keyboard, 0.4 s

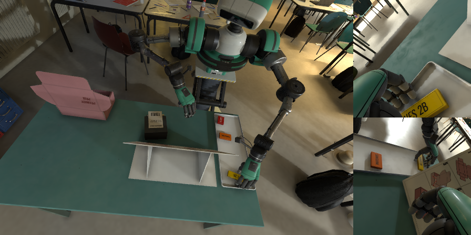R 126 616 545, 0 100 -1, 72 -1 -69, 58, tips 15 11 125, 21 83 126, 4 84 125, -12 84 122, -27 86 109. L 406 759 254, 0 100 0, 37 0 93, 48, tips 15 -15 124, 21 -79 125, 4 -78 125, -13 -79 121, -27 -81 109. Base. Camera 1557, 10 78 62, 99 -13 0

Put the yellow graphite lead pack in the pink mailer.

R> x1 L> f1 x2 thumb 0 -3 0 index 0 3 0 middle 0 2 0 ring 0 2 0 little 0 3 0
